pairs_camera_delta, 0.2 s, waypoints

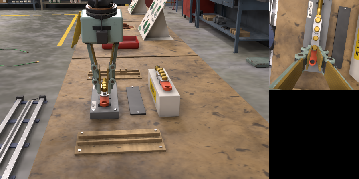R -98 -13 1110, -1 87 50, 100 -3 7, 18. Camera 1303, 0 -94 -34

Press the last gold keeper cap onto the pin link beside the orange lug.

position x=+0 y=+1 z=+2 rotation rx=+0.0 ry=+0.1 rz=+0.0 grip=-10
